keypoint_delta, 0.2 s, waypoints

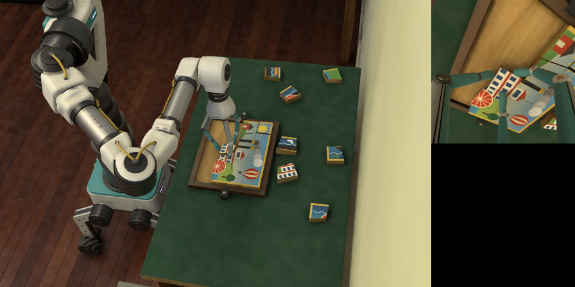R -100 1320 1014, 2 98 -17, 98 -5 -20, 40, tips 0 -24 198, 25 13 199, -24 13 199. Base. Camera 1354, -8 78 62, 99 10 0

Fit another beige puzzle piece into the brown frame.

R500501499496499500505499498t500498500i500500500m499500500 B500500500
